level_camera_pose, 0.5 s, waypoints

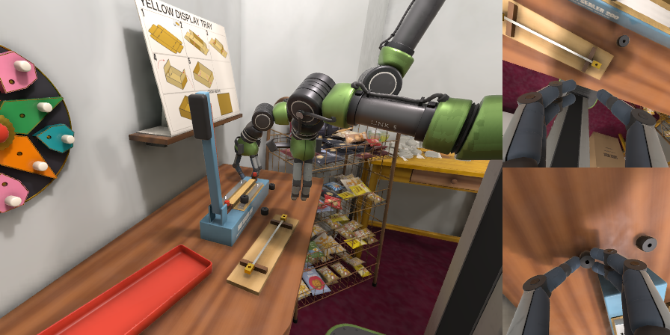R -7 354 843, 5 100 -3, 87 -5 -49, 14, tips 0 -16 144, 12 14 146, -12 15 146. L 123 264 554, 0 100 0, 9 0 100, 30, tips 0 24 145, 12 -23 146, -12 -23 146. Base. Camera 382, 1 35 94, 100 -2 0
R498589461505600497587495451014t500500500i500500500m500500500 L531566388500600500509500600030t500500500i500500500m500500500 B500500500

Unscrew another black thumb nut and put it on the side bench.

R498591461505600497587495451000t500508497i500494498m500492498
